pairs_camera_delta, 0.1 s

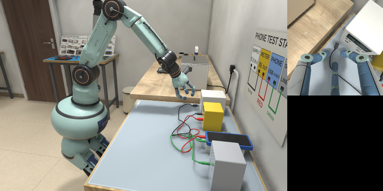R 251 -6 1079, 53 70 48, 2 55 -83, 33, tips 0 -25 147, 21 12 147, -21 12 146. Base. Camera 489, -2 -93 -38

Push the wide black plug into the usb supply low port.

position x=-4 y=-2 z=+3 rotation rx=-12.5 ry=-2.3 rz=-5.7 grip=-1 index index_x=+0 index_y=+0 index_z=+0 middle middle_x=+1 middle_y=+0 middle_z=+0 | base forward=+0 left=+0 turn_left=+0.0
